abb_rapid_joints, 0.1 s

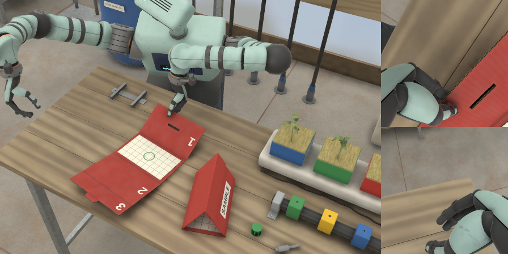R joints 143 83 -99 68 -101 114 -124, 633 -342 170, 6 71 -70, 32 -68 -66, 26, tips 13 20 105, 18 58 106, 4 59 106. L joints 139 59 -82 126 -99 91 40, 465 34 55, 67 -38 -63, 55 -30 78, 0, tips 13 -34 104, 17 -43 105, 6 -44 105. Torso joints 68. Base. Camera 1457 278 1027, -69 -12 -71, -17 98 0
T_ROB_R: MoveAbsJ [142.9,82.8,-98.8,68.3,-101.0,113.9,-123.6], vmax, fine, tool0;
T_ROB_R: g_MoveTo 25.9;
T_ROB_R: Set_thumb [12.6,19.9,104.6];
T_ROB_R: Set_index [17.5,58.3,105.7];
T_ROB_R: Set_middle [3.8,58.5,105.5];
T_ROB_L: MoveAbsJ [139.0,59.5,-82.2,125.8,-99.4,91.2,40.0], vmax, fine, tool0;
T_ROB_L: g_MoveTo 0.0;
T_ROB_L: Set_thumb [13.1,-33.7,103.7];
T_ROB_L: Set_index [16.9,-43.0,105.4];
T_ROB_L: Set_middle [5.9,-43.6,105.2];
Set_torso [67.9];
Set_base [0.0,0.0,0.0];

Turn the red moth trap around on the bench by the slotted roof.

T_ROB_R: MoveAbsJ [142.9,81.1,-99.9,64.9,-100.8,116.7,-126.3], vmax, fine, tool0;
T_ROB_R: g_MoveTo 25.6;
T_ROB_R: Set_thumb [12.9,20.2,105.2];
T_ROB_R: Set_index [17.5,58.4,105.7];
T_ROB_R: Set_middle [3.8,58.6,105.5];
T_ROB_L: MoveAbsJ [137.8,64.2,-82.1,127.1,-97.7,90.6,28.6], vmax, fine, tool0;
T_ROB_L: Set_thumb [16.2,-59.8,90.0];
T_ROB_L: Set_index [16.2,-23.8,95.4];
T_ROB_L: Set_middle [4.5,-34.7,100.5];
Set_base [0.0,0.1,0.0];
